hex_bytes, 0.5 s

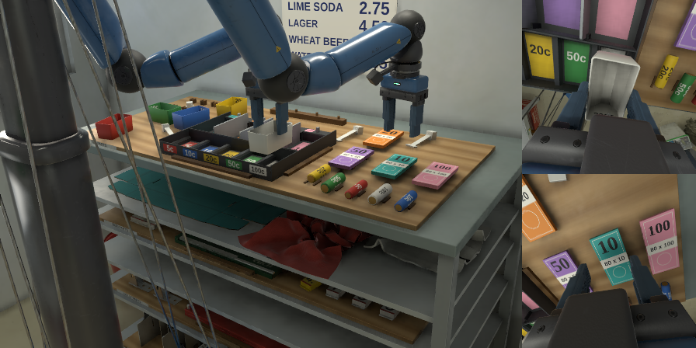R 301 405 1189, 0 100 0, 66 0 -75, 60. L 1 392 1206, 0 100 0, 79 0 -61, 57. Base. Camera 514, -2 39 92, 100 5 0

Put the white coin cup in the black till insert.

8008008008008008005D97FE80F9CF7FB8197E36F6800800800
